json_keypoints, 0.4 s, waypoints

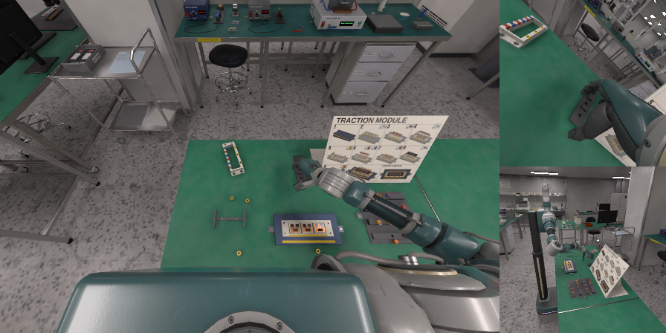R 427 -210 63, 7 3 -100, 98 20 7, 82, tips 15 -1 125, 24 95 126, 6 96 126, -10 40 66, -22 39 60. Base. Head 0 60. Camera 118 -5 690, 50 0 -87, 0 -100 0
{"arm": {"points": [419.2, -214.0, 182.7, 377.5, -220.5, 59.4, 476.9, -200.5, 66.6], "thumb": [15.2, -1.1, 124.6], "index": [24.0, 94.7, 125.8], "middle": [5.9, 96.4, 125.7], "ring": [-10.2, 40.3, 65.6], "little": [-21.7, 39.2, 59.6]}, "base": [0.0, 0.0, 0.000], "head": [0.002, 1.050]}

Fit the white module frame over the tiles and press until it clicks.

{"arm": {"points": [445.9, -163.3, 185.3, 409.6, -181.7, 62.7, 493.0, -135.2, 68.3], "thumb": [15.2, 0.6, 124.2], "index": [23.5, 93.8, 124.8], "middle": [5.8, 93.9, 125.2], "ring": [-10.2, 40.3, 66.3], "little": [-21.3, 39.2, 59.1]}, "base": [-0.2, 0.0, 0.000]}
